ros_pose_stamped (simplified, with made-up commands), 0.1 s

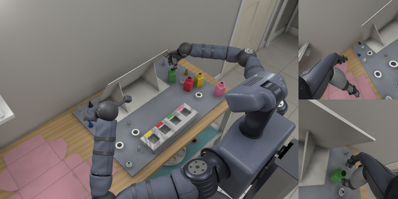R 690 -301 995, 0 0 -100, 91 -42 0, 41, tips 15 19 124, 24 74 126, 6 75 125, -10 40 66, -21 39 60. L 518 322 1128, 0 0 -100, -100 0 0, 96, tips 15 12 123, 21 -106 124, 4 -106 125, -13 -107 122, -28 -104 102. Base. Camera -85 600 1985, 50 -45 -74, -67 -74 1
right_pose: {position: {x: 0.6899, y: -0.3012, z: 0.9948}, orientation: {x: -0.842, y: -0.539, z: -0.001, w: 0.001}}
right_gripper: {position: 0.0413}
right_thumb: {thumb_x: 0.0154, thumb_y: 0.0186, thumb_z: 0.1244}
right_index: {index_x: 0.0239, index_y: 0.0743, index_z: 0.1257}
right_middle: {middle_x: 0.0060, middle_y: 0.0754, middle_z: 0.1252}
right_ring: {ring_x: -0.0100, ring_y: 0.0401, ring_z: 0.0663}
right_little: {little_x: -0.0210, little_y: 0.0392, little_z: 0.0599}
left_pose: {position: {x: 0.5181, y: 0.3220, z: 1.1285}, orientation: {x: 0.707, y: -0.707, z: 0.000, w: 0.001}}
left_gripper: {position: 0.0960}
left_thumb: {thumb_x: 0.0151, thumb_y: 0.0120, thumb_z: 0.1231}
left_index: {index_x: 0.0211, index_y: -0.1057, index_z: 0.1242}
left_middle: {middle_x: 0.0040, middle_y: -0.1062, middle_z: 0.1253}
left_ring: {ring_x: -0.0125, ring_y: -0.1069, ring_z: 0.1215}
left_little: {little_x: -0.0281, little_y: -0.1044, little_z: 0.1022}
base: {forward: 0.0000, left: 0.0000, turn_left: 0.000}

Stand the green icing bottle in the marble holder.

right_pose: {position: {x: 0.6901, y: -0.3012, z: 0.9816}, orientation: {x: -0.842, y: -0.539, z: -0.001, w: 0.001}}
right_gripper: {position: 0.0338}
right_thumb: {thumb_x: 0.0154, thumb_y: 0.0216, thumb_z: 0.1244}
right_index: {index_x: 0.0238, index_y: 0.0714, index_z: 0.1257}
right_middle: {middle_x: 0.0060, middle_y: 0.0734, middle_z: 0.1252}
right_ring: {ring_x: -0.0100, ring_y: 0.0401, ring_z: 0.0653}
right_little: {little_x: -0.0210, little_y: 0.0392, little_z: 0.0589}
left_pose: {position: {x: 0.5181, y: 0.3219, z: 1.1285}, orientation: {x: 0.708, y: -0.707, z: 0.000, w: 0.000}}
